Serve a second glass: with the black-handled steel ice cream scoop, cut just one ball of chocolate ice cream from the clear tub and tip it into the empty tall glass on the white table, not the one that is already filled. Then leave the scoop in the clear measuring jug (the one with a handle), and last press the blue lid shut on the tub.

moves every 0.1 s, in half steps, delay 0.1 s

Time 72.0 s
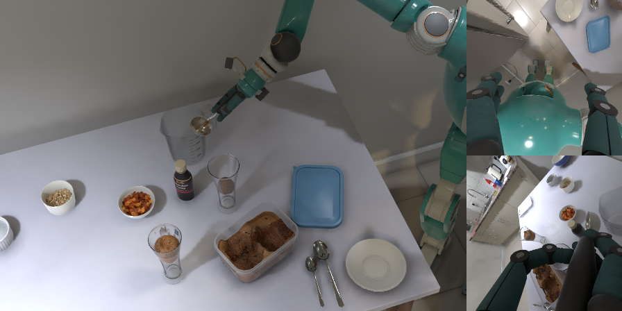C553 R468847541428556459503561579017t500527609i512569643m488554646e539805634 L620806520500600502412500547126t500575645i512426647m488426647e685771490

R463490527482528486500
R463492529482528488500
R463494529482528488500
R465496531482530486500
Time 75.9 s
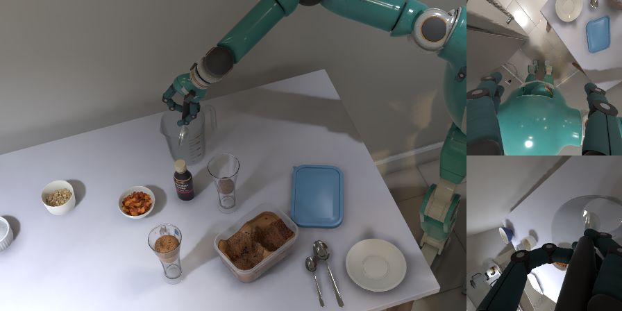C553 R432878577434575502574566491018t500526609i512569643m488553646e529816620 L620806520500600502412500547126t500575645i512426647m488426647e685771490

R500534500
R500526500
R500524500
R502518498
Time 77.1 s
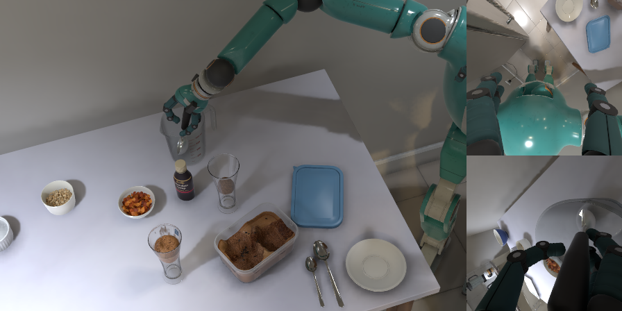C553 R432889577434575502574566491032t500515628i512571644m488557648e527819618 L620806520500600502412500547126t500575645i512426647m488426647e685771490

R500500498t500487509i500503501m500507500
Rt500494504i500508498m500508499
Rt500499502i500506498m500508499
Rm500507499
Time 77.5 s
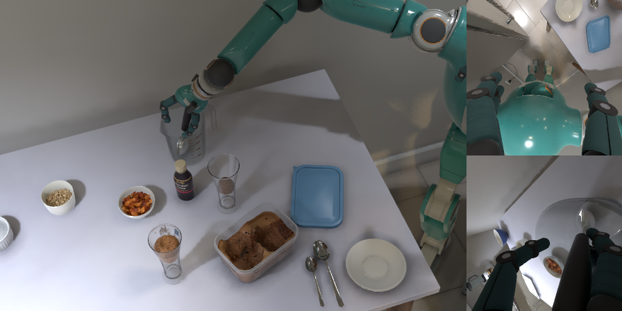C553 R432889577434575502575566491053t500500640i512575645m488565647e527819618 L620806520500600502412500547126t500575645i512426647m488426647e685771490

Rm500506499
Rt500500501m500506499
Rm500506499
hold
R502496500
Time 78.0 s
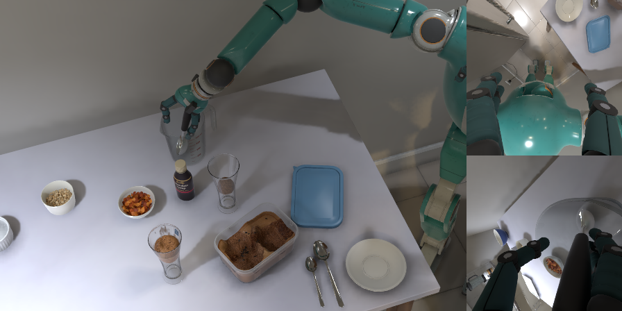C553 R432889577434575502575566491060t500500642i512577644m488576646e527819618 L620806520500600502412500547126t500575645i512426647m488426647e685771490

R510478500
R518460500
R524448499
R524446499
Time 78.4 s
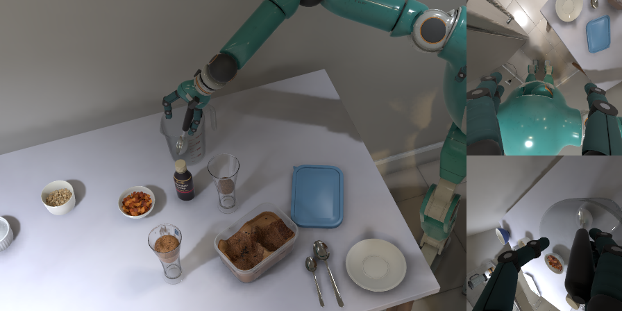C553 R434883577434575502574566491060t500500642i512577644m488577646e528817620 L620806520500600502412500547126t500575645i512426647m488426647e685771490

R526444499
R530448499
R538458499
R546470499
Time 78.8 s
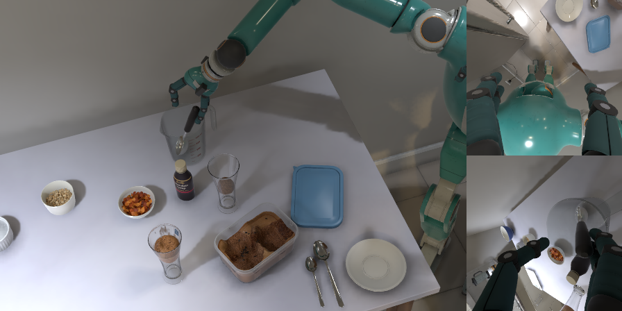C553 R441872577434575502574566491060t500500642i512577644m488577646e532811625 L620806520500600502412500547126t500575645i512426647m488426647e685771490

R556476499
R564476499
R572468498t500501499
R580460494498500498500i500500501
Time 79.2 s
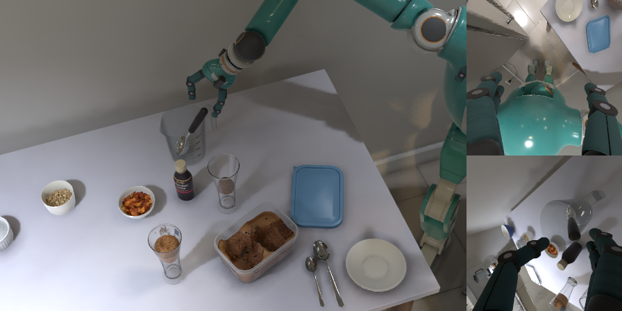C553 R453866577434575502574566491060t500500642i512577644m488577646e538804631 L620806520500600502412500547126t500575645i512426647m488426647e685771490

R588466484496498492500t500501498e531482531
R591476472494496484500
R591492458491496476500t500501499
R589506448489496472500
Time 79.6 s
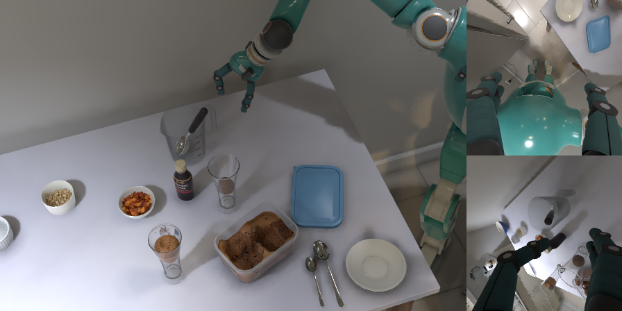C553 R473859573439579498579560490059t500501640i512577645m488577646e544800638 L620806520500600502412500547126t500575645i512426647m488426647e685771490

R587520444489496472500
R585530444487494472500
R583540446487494472500
R579546448489496472500
